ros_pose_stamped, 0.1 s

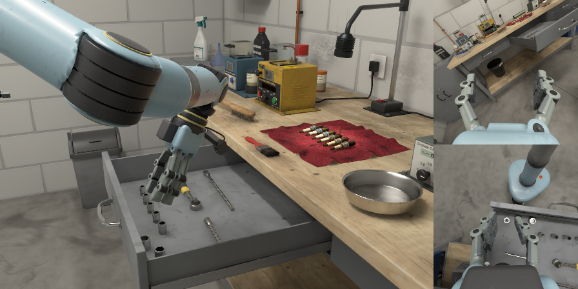R 230 -465 193, -42 29 -86, 57 82 -1, 37. L 566 352 200, 39 -91 -17, -86 -28 -43, 104. Camera -372 -862 557, 86 38 -35, 40 -92 -1
right_pose: {position: {x: 0.2301, y: -0.4649, z: 0.1931}, orientation: {x: -0.291, y: -0.919, z: -0.077, w: 0.253}}
right_gripper: {position: 0.0366}
left_pose: {position: {x: 0.5659, y: 0.3516, z: 0.1997}, orientation: {x: 0.528, y: -0.554, z: 0.603, w: 0.225}}
left_gripper: {position: 0.1040}

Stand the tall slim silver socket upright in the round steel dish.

right_pose: {position: {x: 0.2303, y: -0.4645, z: 0.1695}, orientation: {x: -0.291, y: -0.920, z: -0.077, w: 0.252}}
left_pose: {position: {x: 0.5674, y: 0.3519, z: 0.1755}, orientation: {x: 0.526, y: -0.555, z: 0.603, w: 0.226}}
